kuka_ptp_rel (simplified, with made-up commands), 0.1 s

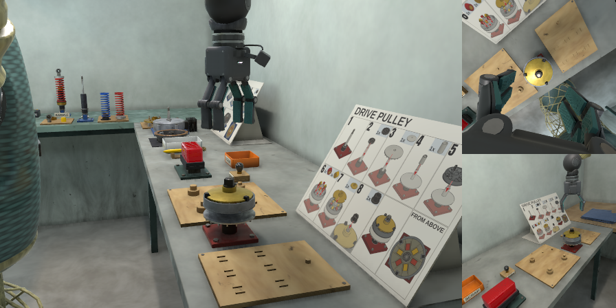R joints 166 26 17 129 -38 -52 106, 539 -219 1051, 0 -1 -100, -92 -38 0, 90. Torso joints 561. Camera 122 -948 1186, 49 84 -23, 87 -50 0

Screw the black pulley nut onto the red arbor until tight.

END
